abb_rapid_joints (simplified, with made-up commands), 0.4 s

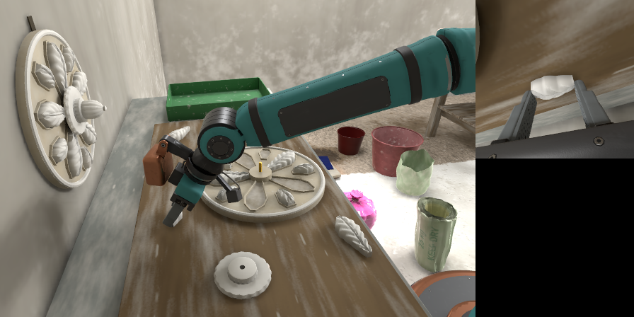R joints 4 10 99 -3 38 5, 865 -61 35, 53 -7 -84, 13 99 0, 49. Camera 700 495 488, 3 -86 -50, -100 -2 -4
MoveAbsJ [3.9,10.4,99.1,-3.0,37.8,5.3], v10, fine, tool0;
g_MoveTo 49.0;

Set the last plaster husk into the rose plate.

MoveAbsJ [7.5,6.7,99.1,0.3,41.3,-0.4], v150, fine, tool0;
g_MoveTo 39.0;
